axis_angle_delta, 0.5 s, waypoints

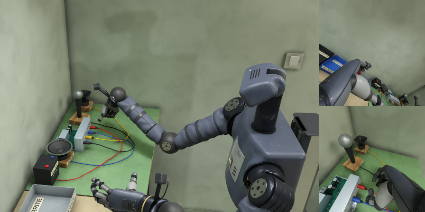R 646 -527 86, 48 13 -87, -14 -96 -22, 10, tips 17 29 106, 18 65 108, 6 43 73, -10 41 64, -22 39 57. L 525 189 352, 27 -95 -18, -96 -28 0, 96, tips 15 12 123, 21 -106 124, 4 -106 125, -13 -107 122, -28 -104 102. Base. Camera 461 1053 1128, -5 -85 -52, -100 3 5

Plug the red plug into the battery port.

right position: -7.4 1.6 5.7; rotation: -0.75 -0.66 0.02 16.9; gripper: 1.0; thumb: 0.0 0.0 0.0; index: 0.0 0.0 0.0; middle: 0.0 0.1 0.1; ring: 0.0 0.0 0.1; little: 0.1 0.0 0.2
left position: 0.0 0.0 0.0
